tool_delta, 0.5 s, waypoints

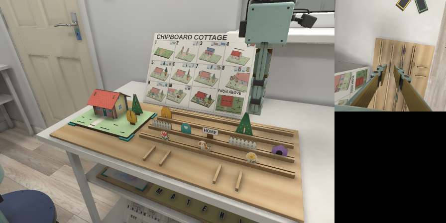R 224 255 496, 0 100 0, -46 0 -89, 28. Base. Camera 382, -3 47 88, 100 6 0

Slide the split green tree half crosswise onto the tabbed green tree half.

R500500564 B500500500
